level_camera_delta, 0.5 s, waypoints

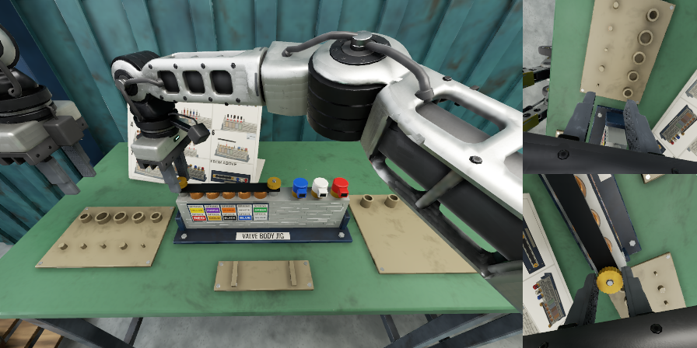R -176 290 324, 0 100 0, -18 0 -98, 29. L -325 238 271, -1 100 0, -2 0 100, 36. Base. Head -8 40. Camera 441, 0 64 77, 100 0 0

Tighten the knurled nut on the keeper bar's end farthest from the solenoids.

R500500501500620500471 L500500501
